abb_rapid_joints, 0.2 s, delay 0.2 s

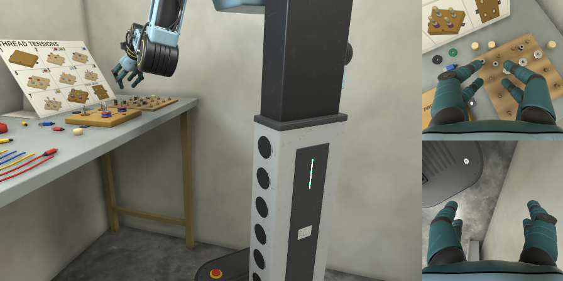R joints -12 5 -12 25 -51 -1 89, 134 -260 528, 22 -1 -98, 88 -42 20, 112, tips 19 -66 131, 19 66 131, -19 66 131, -19 -66 131. L joints -1 14 -2 109 -2 -71 115, 525 323 945, 61 21 -77, 32 -95 -1, 34, tips 19 25 131, 19 -25 131, -19 -25 131, -19 25 131. Torso joints 829. Base. Camera -653 503 1076, 86 -40 -31, -42 -91 -1
T_ROB_R: MoveAbsJ [-11.5,5.1,-12.2,25.4,-51.3,-1.4,89.5], vmax, fine, tool0;
T_ROB_R: g_MoveTo 111.7;
T_ROB_R: Set_thumb [18.6,-65.9,131.1];
T_ROB_R: Set_index [18.6,65.7,131.2];
T_ROB_R: Set_middle [-18.6,65.7,131.2];
T_ROB_R: Set_ring [-18.6,-65.8,131.2];
T_ROB_L: MoveAbsJ [-1.1,14.3,-1.6,109.2,-1.8,-70.8,115.1], vmax, fine, tool0;
T_ROB_L: g_MoveTo 33.6;
T_ROB_L: Set_thumb [18.6,24.9,131.0];
T_ROB_L: Set_index [18.6,-24.9,131.3];
T_ROB_L: Set_middle [-18.6,-24.7,131.2];
T_ROB_L: Set_ring [-18.6,24.6,131.3];
Set_torso [829.4];
Set_base [0.0,0.0,0.0];

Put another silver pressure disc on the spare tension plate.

T_ROB_R: MoveAbsJ [-12.0,5.6,-13.9,26.3,-50.2,-1.9,90.1], vmax, fine, tool0;
T_ROB_R: Set_thumb [18.6,-65.8,131.2];
T_ROB_R: Set_ring [-18.6,-65.7,131.2];
T_ROB_L: MoveAbsJ [8.4,8.7,-6.3,91.9,-9.7,-63.8,120.6], vmax, fine, tool0;
T_ROB_L: g_MoveTo 33.1;
T_ROB_L: Set_index [18.6,-24.7,131.1];
T_ROB_L: Set_middle [-18.6,-25.0,131.3];
T_ROB_L: Set_ring [-18.6,24.9,131.3];
Set_base [0.1,0.0,0.0];
